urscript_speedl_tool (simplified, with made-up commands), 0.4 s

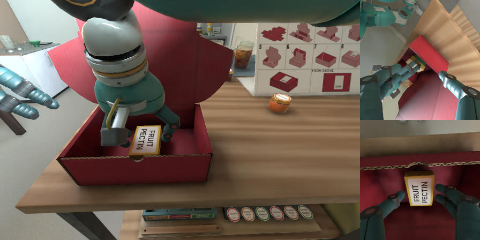R -68 199 209, -1 96 26, -100 0 -3, 62, tips 0 -40 145, 12 39 147, -12 39 147. L -217 114 197, 64 77 1, -52 42 74, 76, tips 0 47 146, 12 -46 146, -12 -47 146. Base. Head -4 37. Camera 258, 0 60 80, 100 0 0

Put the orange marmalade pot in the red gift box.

right: speedl(in_tool([-0.020, -0.111, -0.147, 0.07, 0.06, 0.29]), a=5)
right: rq_move(112)
right: set_thumb([0.000, -0.012, 0.000])
right: set_index([0.000, 0.012, -0.001])
right: set_middle([0.000, 0.012, 0.000])
left: speedl(in_tool([0.000, 0.000, 0.000, 0.00, 0.00, 0.00]), a=5)
left: rq_move(101)
left: set_thumb([0.000, 0.000, 0.000])
left: set_index([0.000, 0.000, 0.000])
left: set_middle([0.000, 0.000, 0.000])
set_base([0.000, 0.000, 0.000])
set_head([0.00, 0.00])
